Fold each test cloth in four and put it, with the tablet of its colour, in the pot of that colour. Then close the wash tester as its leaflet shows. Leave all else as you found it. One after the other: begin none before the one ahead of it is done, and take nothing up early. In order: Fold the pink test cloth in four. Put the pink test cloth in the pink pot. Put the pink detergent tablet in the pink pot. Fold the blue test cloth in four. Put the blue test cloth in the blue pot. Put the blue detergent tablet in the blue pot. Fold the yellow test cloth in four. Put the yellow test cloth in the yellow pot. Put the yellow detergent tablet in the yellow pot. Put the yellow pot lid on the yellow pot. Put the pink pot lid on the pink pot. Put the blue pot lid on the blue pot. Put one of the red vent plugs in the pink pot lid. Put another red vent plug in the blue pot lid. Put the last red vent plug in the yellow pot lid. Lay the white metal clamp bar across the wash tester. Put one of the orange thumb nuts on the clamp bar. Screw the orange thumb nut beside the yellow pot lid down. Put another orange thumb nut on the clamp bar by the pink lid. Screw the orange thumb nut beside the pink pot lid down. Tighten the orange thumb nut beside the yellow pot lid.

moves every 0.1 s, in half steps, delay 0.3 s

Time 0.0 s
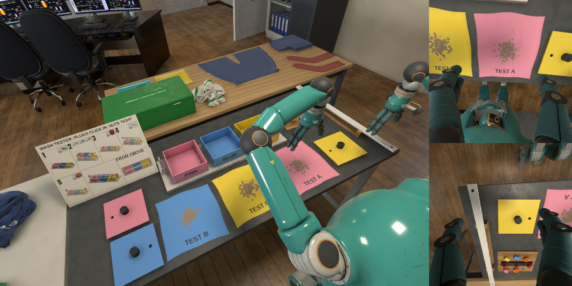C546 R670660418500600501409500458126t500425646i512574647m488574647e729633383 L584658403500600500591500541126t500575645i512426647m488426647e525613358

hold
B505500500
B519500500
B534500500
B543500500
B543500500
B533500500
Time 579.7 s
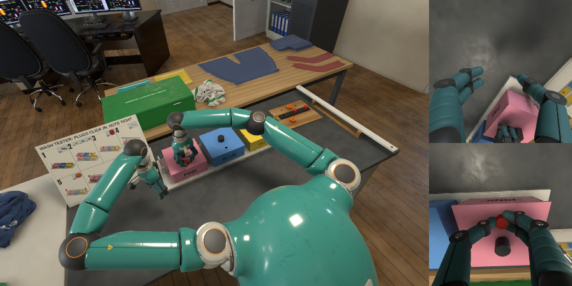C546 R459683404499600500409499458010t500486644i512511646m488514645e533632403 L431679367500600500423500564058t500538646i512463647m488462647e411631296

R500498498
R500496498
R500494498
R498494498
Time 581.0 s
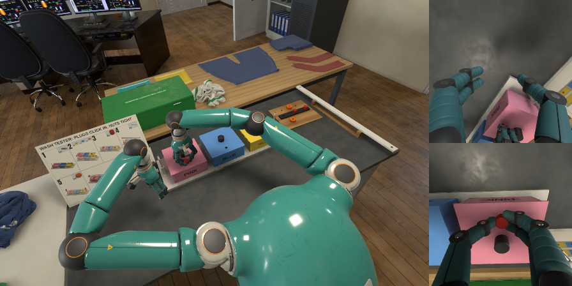C546 R458681404500600500410500457010t500485645i512512646m488514646e533632401 L431679367500600500423500564058t500538646i512463647m488462647e411631296

R500492500
R500500500
R500508500
R502512500
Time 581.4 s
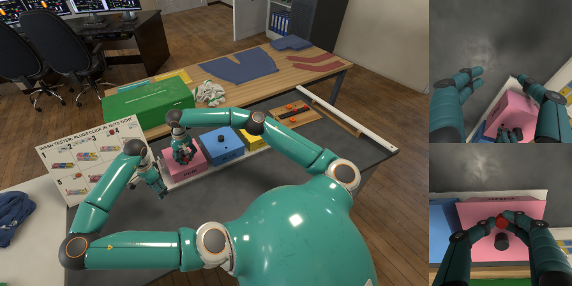C546 R458679404500600500410500457010t500485645i512512646m488514646e532631401 L431679367500600500423500564058t500538646i512463647m488462647e411631296

R502512500
R500510500
R500508500
R500506500
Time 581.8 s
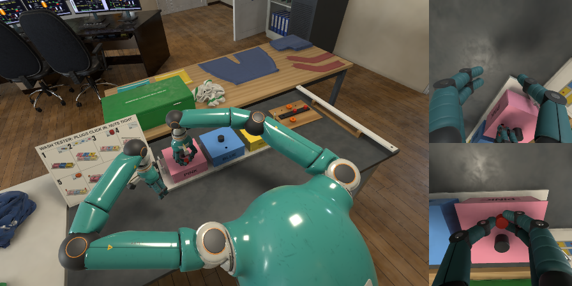C546 R459681404500600500410500457010t500485645i512512646m488514646e533632402 L431679367500600500423500564058t500538646i512463647m488462647e411631296

Rt500517492i500487495m500485494
Rt500506497i500495498m500495498
Rt500499500i500501500m500501500
Rt500498500i500502500m500502500
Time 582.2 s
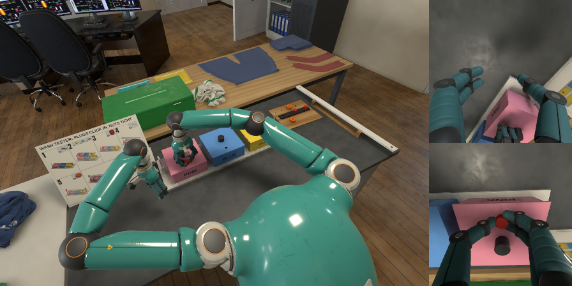C546 R459682405500600500410500457010t500485645i512512646m488514646e533632402 L431679367500600500423500564058t500538646i512463647m488462647e411631296

Rt500497500i500503500m500503500
hold
Ri500502500
Rt500501500
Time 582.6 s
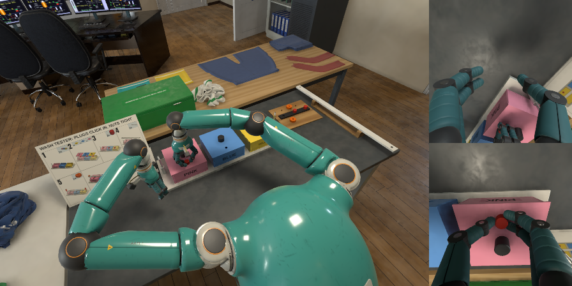C546 R459682404500600500410500457016t500482645i512514646m488517646e533632402 L431679367500600500423500564058t500538646i512463647m488462647e411631296

Rt500501500i500503500
R500498500t500500501i500503500
R500494500t500499500m500501500
Rt500499500
hold
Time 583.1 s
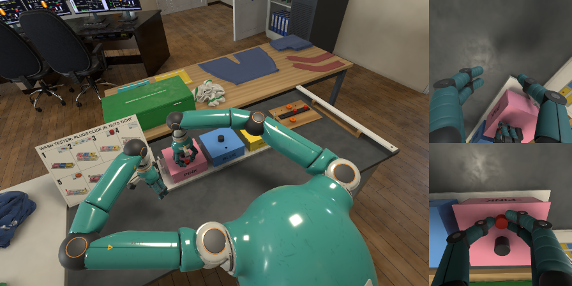C546 R459682404500600500410500457019t500482645i512517646m488518646e533632402 L431679367500600500423500564058t500538646i512463647m488462647e411631296

Rt500499500
hold
Rt500503500i500496500m500497500
Rt500504500m500496500
Rt500504500i500496500
Rt500499500i500495500m500501500
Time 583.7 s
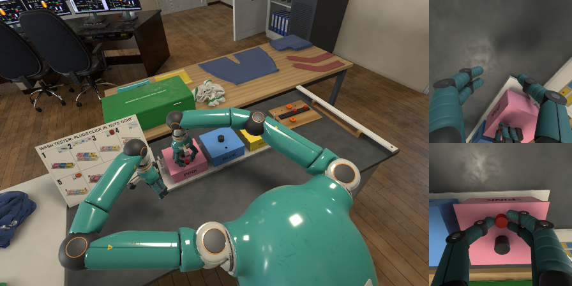C546 R459682404500600500410500457020t500481645i512518646m488518646e533632402 L431679367500600500423500564058t500538646i512463647m488462647e411631296

hold
Ri500495500
Rt500513495i500492496m500491497
Rt500521491i500486493m500484494
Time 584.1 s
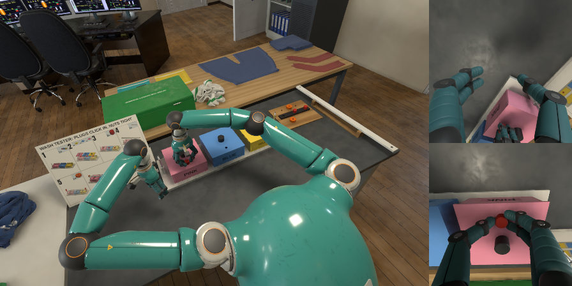C546 R459681404500600500410500457017t500482645i512513647m488517646e533632402 L431679367500600500423500564058t500538646i512463647m488462647e411631296

Rt500516494i500490495m500487496
Rt500517492i500489495m500484494
Rt500520490i500486494m500481493
Rt500522489i500485493m500480492
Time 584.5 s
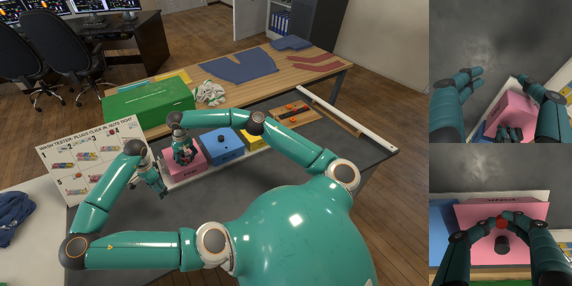C546 R459682404500600500410500457010t500485644i512509645m488516646e533632402 L431679367500600500423500564058t500538646i512463647m488462647e411631296

hold
Rt500522489m500480491
R500504500
R500510500e500498500
R500512500
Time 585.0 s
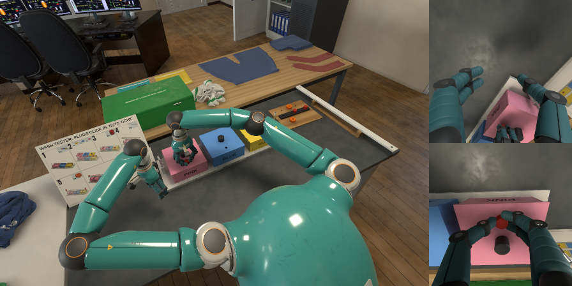C546 R459682404500600500410500457010t500486644i512509645m488516646e533632402 L431679367500600500423500564058t500538646i512463647m488462647e411631296

R498516500t500525486i500483492m500477490
R498520500t500528484i500481491m500475489
R500524500t500531481i500479489m500473487
R500528500
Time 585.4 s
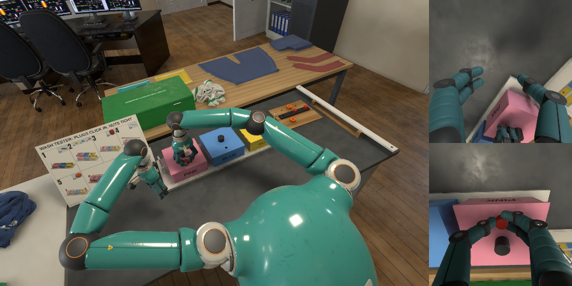C546 R459682404500600500410500457009t500486644i512509645m488515646e533632402 L431679367500600500423500564058t500538646i512463647m488462647e411631296

R498530502i500479489m500473488
R498530502i500480489
R498532502
hold
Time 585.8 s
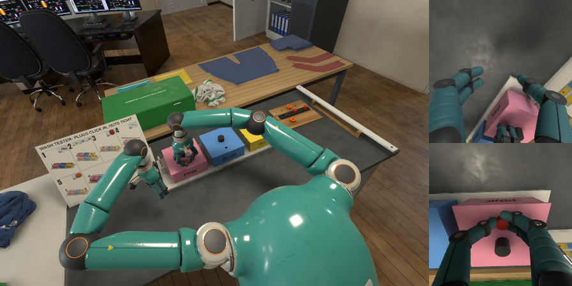C546 R459683404499600500410499457007t500487643i512507644m488516645e534632403 L431679367500600500423500564058t500538646i512463647m488462647e411631296

hold
hold
R496524502
R496516502
R496508500
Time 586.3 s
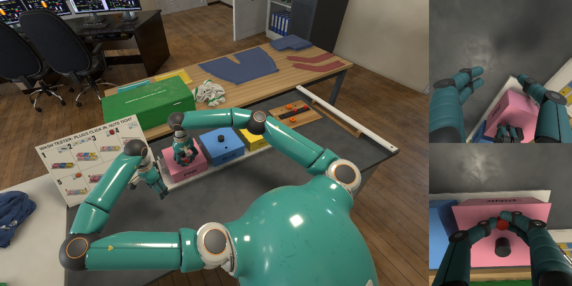C546 R459683404499600500410499457007t500487643i512507644m488516645e534632403 L431679367500600500423500564058t500538646i512463647m488462647e411631296

R496502500
R498496500
R498492500
R498490500
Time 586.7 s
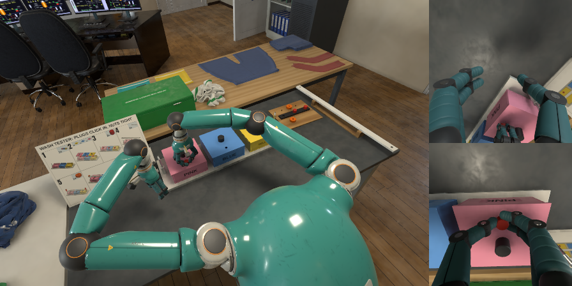C546 R459682404500600500410500457007t500487643i512506644m488516646e533632402 L431679367500600500423500564058t500538646i512463647m488462647e411631296

R500492500t500527485i500483490m500475489
Rt500526486i500483491
Rt500521490i500488494m500479492
hold
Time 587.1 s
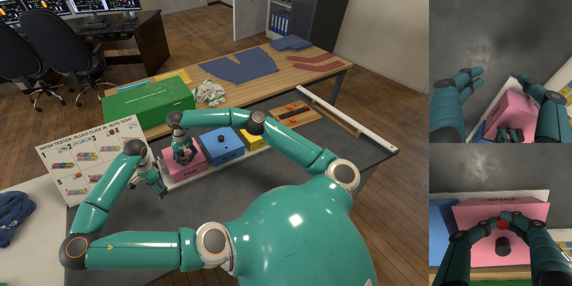C546 R459681404500600500410500457007t500487643i512506644m488517646e533631402 L431679367500600500423500564058t500538646i512463647m488462647e411631296

hold
R500502498
R500506498
R500506498t500523488i500487493m500478491
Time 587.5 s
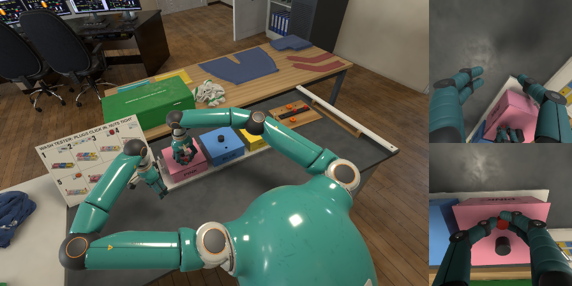C546 R459681404500600500410500457008t500487644i512507645m488517646e533631402 L431679367500600500423500564058t500538646i512463647m488462647e411631296

R500506498
R500506498t500522488
R500506498t500523488
Rt500526485i500484491m500476489
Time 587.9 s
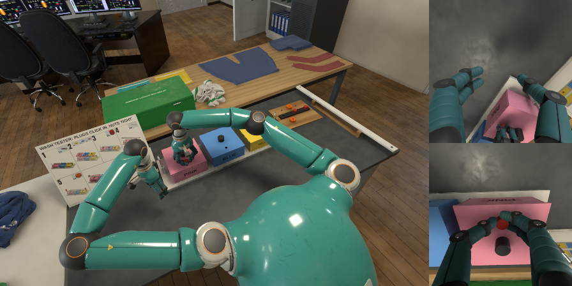C546 R459682404500600500410500457008t500487644i512507644m488517646e533632402 L431679367500600500423500564058t500538646i512463647m488462647e411631296

R500500498t500521489i500487493m500480492
Rt500508497i500496498m500493498
Rt500499500i500501500m500501500
Rt500498500i500502500m500502500
Rt500497500i500503500m500503500
Rt500497500i500505500m500503500
